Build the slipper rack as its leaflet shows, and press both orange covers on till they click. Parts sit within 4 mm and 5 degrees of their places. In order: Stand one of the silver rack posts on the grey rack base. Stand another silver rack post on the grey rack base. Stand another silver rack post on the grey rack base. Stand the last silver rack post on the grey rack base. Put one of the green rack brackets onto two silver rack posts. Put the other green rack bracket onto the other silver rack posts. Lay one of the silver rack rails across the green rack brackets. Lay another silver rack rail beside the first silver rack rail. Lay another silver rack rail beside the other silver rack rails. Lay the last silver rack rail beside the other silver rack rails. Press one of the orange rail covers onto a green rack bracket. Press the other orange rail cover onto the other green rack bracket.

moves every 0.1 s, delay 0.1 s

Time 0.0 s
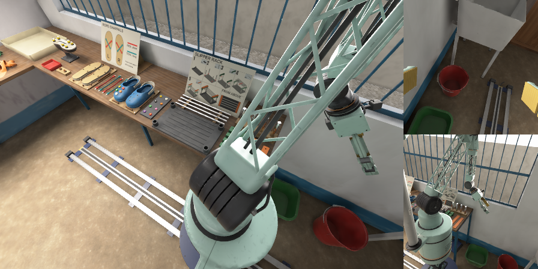C554 R651640330565569467465488407176e584465348

hold
B498500500
B492500500
B483500500
B474501500
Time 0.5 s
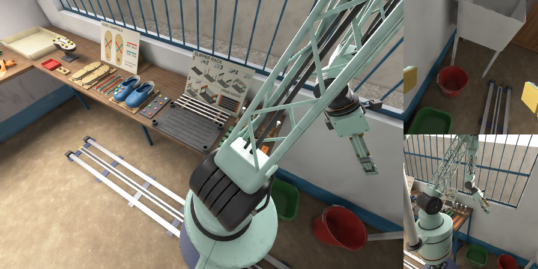C554 R651640330565568467465488407176e584465349

B466501500
B459500500
B453500499
B447501499
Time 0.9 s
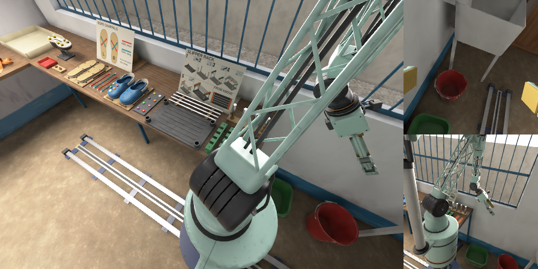C554 R651640330565568467465488407176e582465350

B442501500
B438501500
B435501499
B433501499
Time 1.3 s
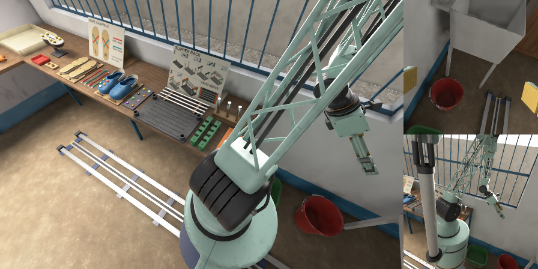C554 R651640330565568467465488407176e581465350

B432501500
B433501500
B434501500
B437500499
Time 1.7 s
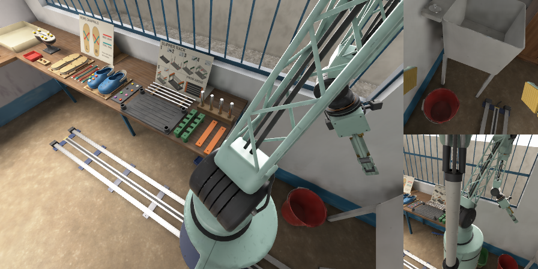C554 R651640330565569467465488407176e581465350

B440500499
B445501499
B451501500
B457500500
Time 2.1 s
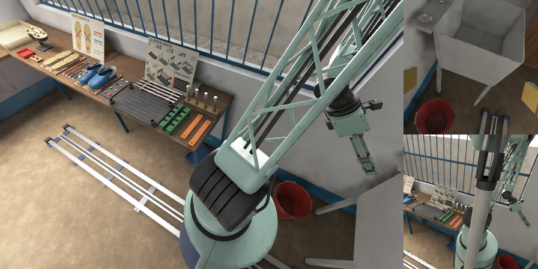C554 R651640331565569467465488407176e582465350

B464500500
B471501500
B479501500
B488500500
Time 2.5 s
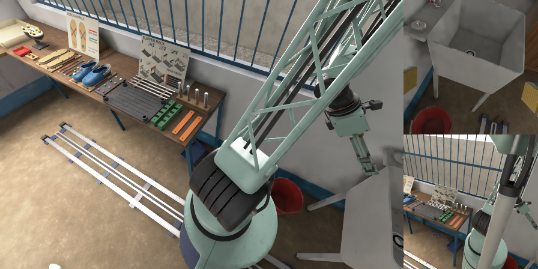C554 R651640331565569467465488407176e584465348

hold
hold
hold
hold
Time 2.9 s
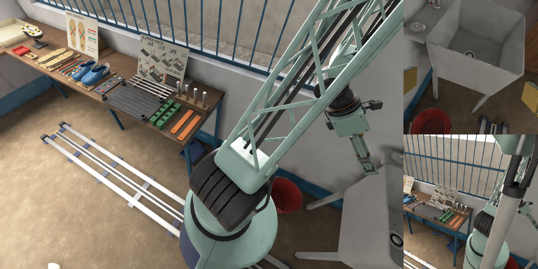C554 R651640330565569467465488407176e584465348

hold
R498492502
R496483505500499500500
R488476514500497501500
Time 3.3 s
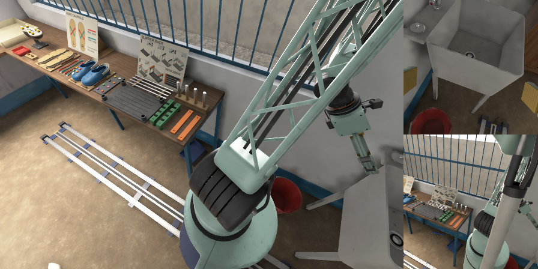C554 R650637331565568467466488407176e581462347

R480476524500496501500
R473481533500495501500
R468488538500494502500
R466494541500493502500
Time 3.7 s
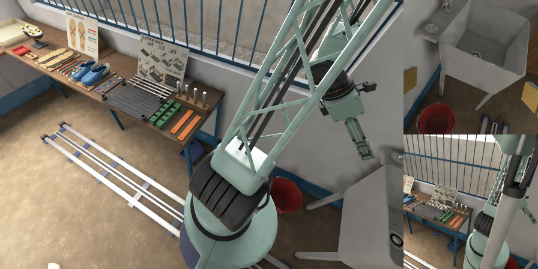C554 R641629342566569471472487405176e569456345

R465498543500493502500
R465500543501492503500
R465501542501492504500
R463501540501491504500
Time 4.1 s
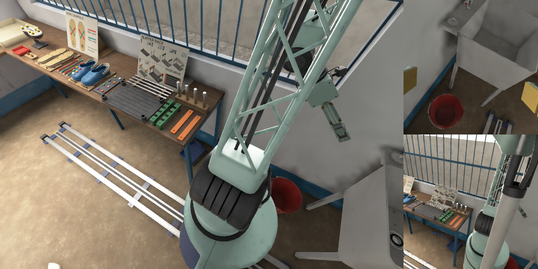C554 R625627362567571479484487402176e552454353

R462501541501490504500
R462501539501490504500
R462501538501490504500
R461502538501490504500
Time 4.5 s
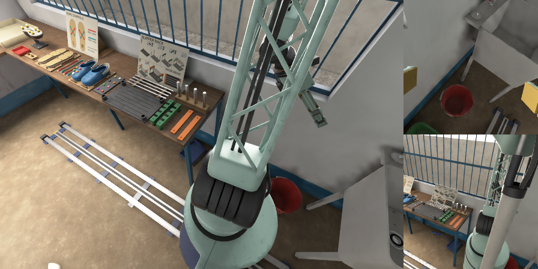C554 R608628379567573488498486401176e539453357

R459501537501489504500
R458501536501489504500
R457501535501489505500
R457501534501489505500
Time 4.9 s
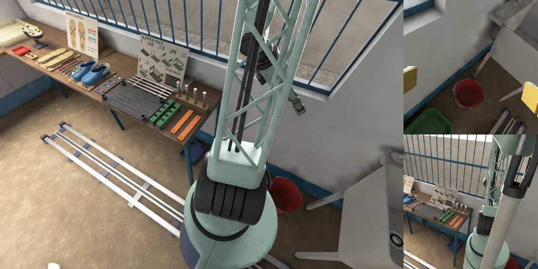C554 R591628394565576498513486402176e528452359

R457501533501488505500
R455501533501488505500
R454501531501488505500
R454501529501488505500
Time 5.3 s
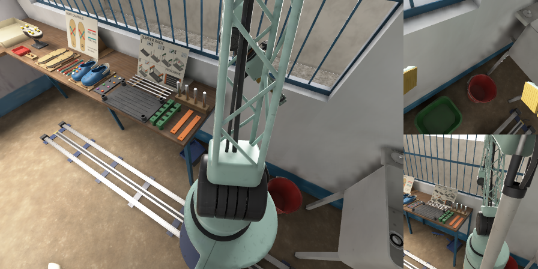C554 R572628408562578509530487405176e517451359

R454501529501488505500
R453501528501488505500
R451501527501488505500
R450501525501489505500
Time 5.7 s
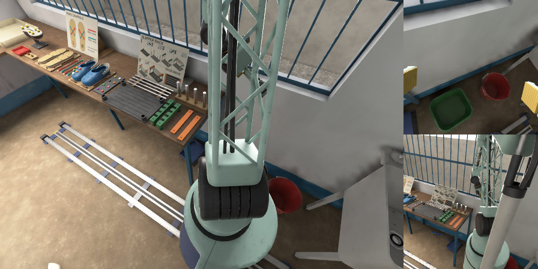C554 R554628418557580518544489411176e510451358

R450501525501489505500
R450501524501488504500
R450501522501488504500
R450501521501489505500
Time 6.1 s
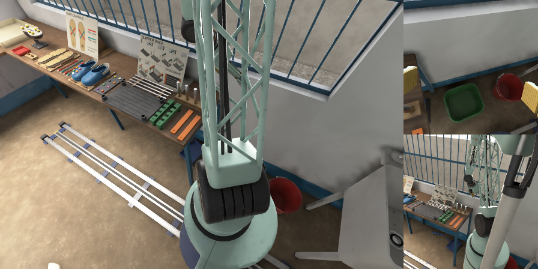C554 R533628429550582526557491419176e500451358

R449501520500490505500
R448501519500490505500
R447501519501490504500
R448501517501490504500
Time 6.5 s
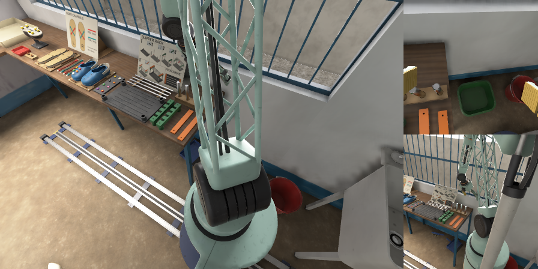C554 R511629437543584533568494427176e492452357

R447501517501490504500
R446501515500491504500
R447501514500491504500
R446501513500492504500
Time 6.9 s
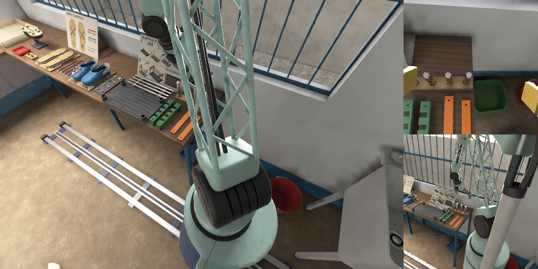C554 R486629444535585538578496438176e480454358

R446500513501492504500
R446500511501493504500
R449501510500494503500
R459501508500495502500
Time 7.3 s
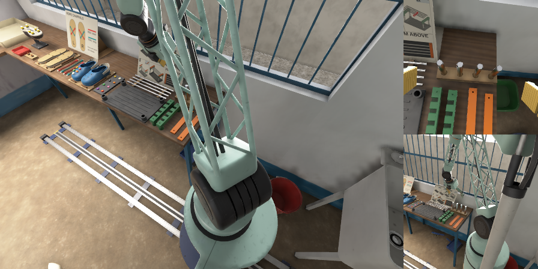C554 R463629449529586541583498445176e471457358

R472501506
R487500503
hold
hold
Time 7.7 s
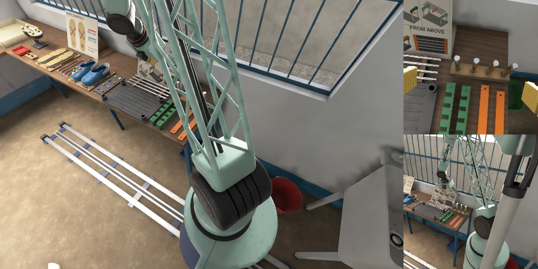C554 R456629450528586542585499447176e467458358

hold
R500508506501500501460
R500518513501501501460
R500530520501502500460
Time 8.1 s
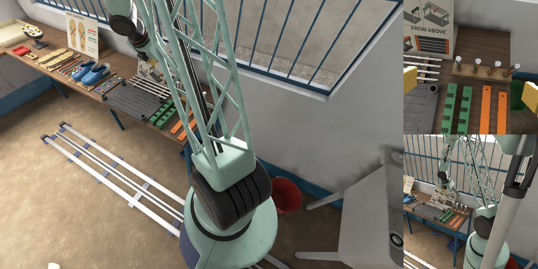C554 R456631452527586543585500447176e467459360

R499536524502502499500
R499539527503503499460
R499539527503503499460
R500538526503503499460
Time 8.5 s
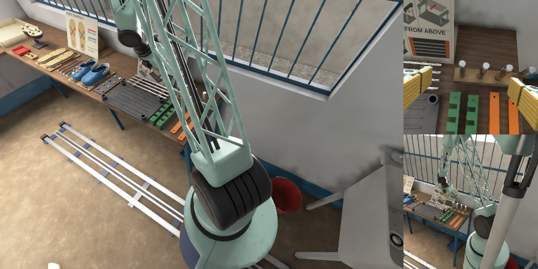C554 R456647462530586542582499443128e461470374

R500537526503502499460
R500529521503501499460
R500519514502500500460
R499508506502499501462
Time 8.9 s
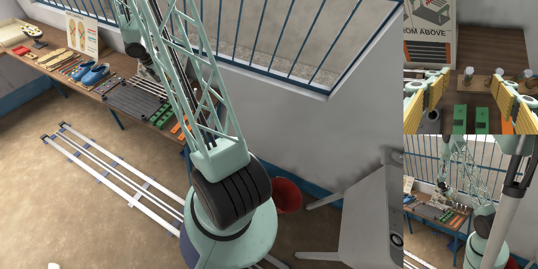C554 R456662472533584542580499440063e454485389

R500502502
hold
hold
R504512505
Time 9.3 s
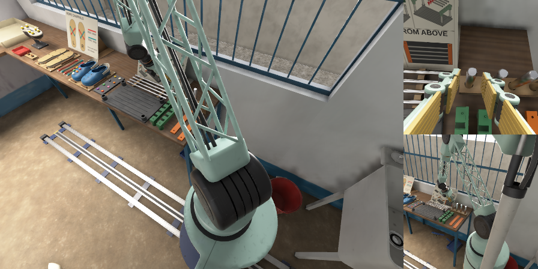C554 R456662472532584544580500440040e454485389

R508524509
R510531512
R508527510
R506520508
